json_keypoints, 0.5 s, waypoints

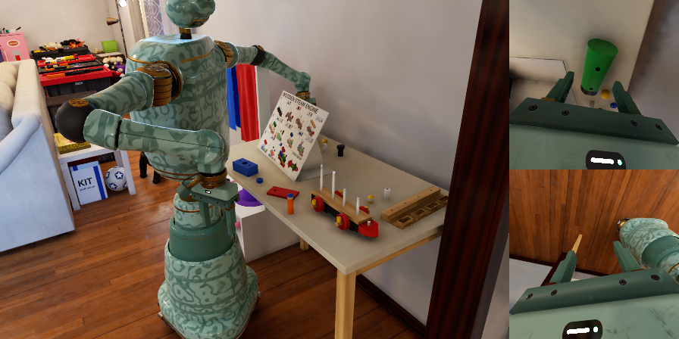R 320 -467 181, 0 0 -100, -96 26 0, 68. L 328 639 78, 15 -31 -94, 90 44 0, 72. Base. Camera 684 -1203 711, -30 85 -43, 95 30 -6
{"right": {"points": [319.5, -466.9, 301.2, 362.4, -478.6, 181.3, 277.3, -455.2, 181.1]}, "left": {"points": [309.7, 676.5, 190.8, 368.9, 659.6, 78.0, 286.7, 618.7, 78.4]}, "base": [0.0, 0.0, 0.000]}

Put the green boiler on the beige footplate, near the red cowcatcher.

{"right": {"points": [319.9, -466.9, 301.1, 362.7, -478.6, 181.2, 277.6, -455.2, 181.0]}, "left": {"points": [321.8, 659.1, 139.6, 380.8, 641.7, 26.8, 298.2, 601.6, 27.2]}, "base": [0.1, 0.0, 0.000]}
